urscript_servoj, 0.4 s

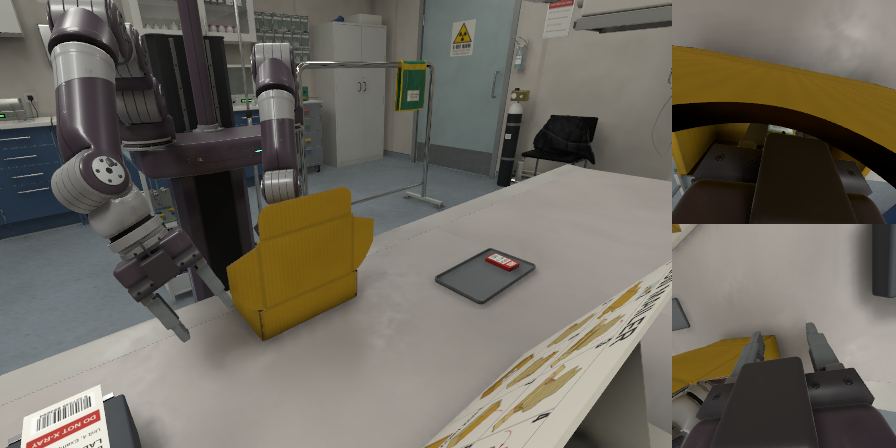R joints 17 54 18 69 44 38 -46, 593 -252 122, 28 36 -89, -4 -92 -38, 60. L joints -30 64 18 65 -6 28 35, 506 -51 22, 11 0 -99, 0 -100 0, 39. Torso joints 709. Base. Camera 1037 -339 428, -74 55 -39, 60 80 -3
servoj([0.2940, 0.9379, 0.3083, 1.2034, 0.7720, 0.6550, -0.8111]) # right
rq_move(91) # right
servoj([-0.5175, 1.1225, 0.3112, 1.1299, -0.1133, 0.4806, 0.6184]) # left
rq_move(149) # left
set_torso([0.709])
set_base([0.000, 0.000, 0.0000])

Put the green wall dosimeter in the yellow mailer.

servoj([0.2945, 0.9350, 0.3098, 1.2059, 0.7739, 0.6543, -0.8138]) # right
servoj([-0.5166, 1.1276, 0.3068, 1.1245, -0.1098, 0.4889, 0.6148]) # left
rq_move(108) # left
